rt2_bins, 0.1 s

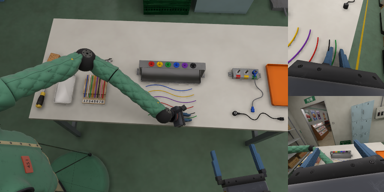R 729 -447 1410, 47 88 -7, 88 -47 2, 110. L 886 -215 817, 67 -36 -65, -47 -88 0, 20. Camera 464 -369 2114, 21 30 -93, 80 -60 -1

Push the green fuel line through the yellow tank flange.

0 128 128 128 128 128 128 0 128 128 127 128 128 128 209
